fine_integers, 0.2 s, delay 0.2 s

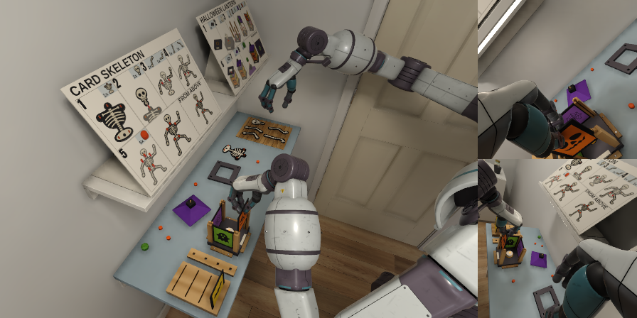R 727 88 422, -1 0 -100, 28 96 0, 45, tips 21 25 153, 30 90 155, 6 91 154. L 549 397 221, -7 19 -98, -90 -44 -2, 0, tips 21 -50 153, 33 -67 155, 9 -67 154. Base. Camera 161 769 958, 55 -48 -69, -63 -77 3
72746,8813,42212,-4446,-30986,32,4460,2086,2519,15295,3039,8989,15490,598,9050,15411,54918,39697,22073,-25594,15871,2405,0,2087,-4951,15291,3279,-6716,15462,862,-6704,15421,0,0,0

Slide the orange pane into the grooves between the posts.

72746,8825,42212,-4445,-30990,36,4470,2087,2527,15296,3036,8992,15488,602,9034,15406,54853,39680,16673,-25585,15869,2357,0,2221,-7067,14488,3060,-5582,15036,771,-5642,14869,13,9,0
